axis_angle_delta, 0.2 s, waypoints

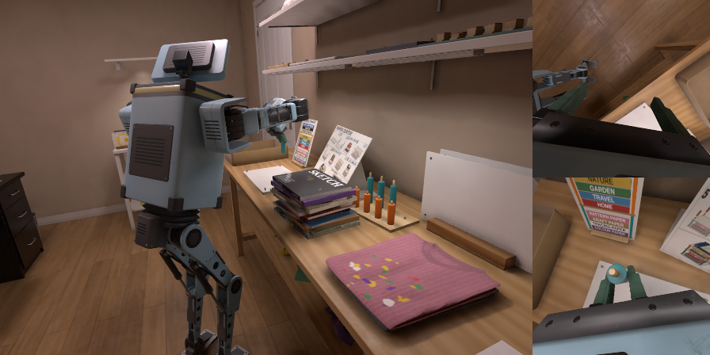R 636 -94 196, 56 -8 -83, -14 -99 0, 23. L 363 295 296, 2 2 -100, 100 -2 2, 110. Base. Camera -791 -989 535, 77 56 -31, 56 -82 -7

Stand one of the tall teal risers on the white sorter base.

right position: 3.3 3.7 -1.7; rotation: 0.31 -0.94 0.15 0.5; gripper: 0.0
left position: 0.0 0.0 0.0
base: 0.0 0.0 0.0
